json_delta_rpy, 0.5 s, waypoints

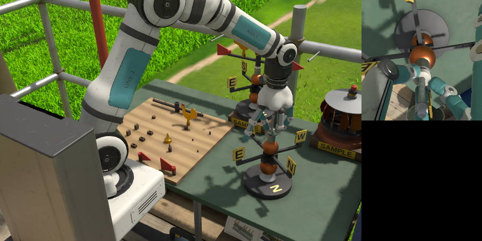R 537 -244 222, 0 1 -100, -15 -99 -1, 18, tips 0 -16 147, 98 -32 141, 11 14 147, -11 14 147, -93 -30 143. Base. Camera -421 -590 901, 68 49 -54, 56 -83 -5

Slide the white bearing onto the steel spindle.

{"arm": {"position": {"x": -0.4, "y": 0.6, "z": -5.9}, "rotation": {"roll": -0.1, "pitch": -0.1, "yaw": 0.0}, "grip": 0.02, "thumb": {"thumb_x": 0.0, "thumb_y": 3.6, "thumb_z": -1.6}, "index": {"index_x": 2.0, "index_y": -0.5, "index_z": -1.5}, "middle": {"middle_x": -1.4, "middle_y": -1.9, "middle_z": -1.5}, "ring": {"ring_x": 1.5, "ring_y": -1.5, "ring_z": -1.0}, "little": {"little_x": -0.5, "little_y": -0.1, "little_z": 0.0}}, "base": {"forward": -0.1, "left": 0.1, "turn_left": 0.0}}
